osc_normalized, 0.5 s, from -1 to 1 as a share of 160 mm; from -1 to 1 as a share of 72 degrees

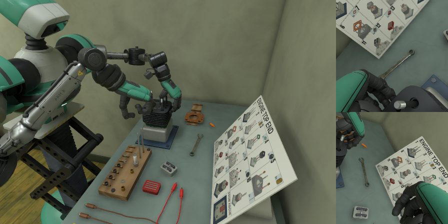R 505 -131 275, 0 -1 -100, 77 64 -1, 11, tips 18 28 107, 17 65 108, 6 43 75, -10 40 66, -22 39 60. L 514 151 159, -27 8 -96, -95 15 28, 29, tips 22 -22 124, 22 -67 127, 5 -65 125, -13 -61 121, -28 -58 109. Base. Camera 730 -596 582, -24 84 -49, 96 27 -1

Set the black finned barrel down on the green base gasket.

[0.000, 0.000, 0.000, 0.000, 0.000, 0.000, 0.76, 0.000, 0.000, 0.000, 0.000, 0.000, 0.000, 0.000, 0.000, 0.000, 0.000, 0.000, 0.000, 0.000, 0.000, 0.000, -0.003, 0.007, -0.003, 0.002, 0.000, 0.019, 0.69, 0.000, 0.000, 0.000, 0.000, 0.000, 0.000, 0.000, 0.000, 0.000, 0.000, 0.000, 0.000, 0.000, 0.000, 0.000, 0.000, 0.000, 0.000]
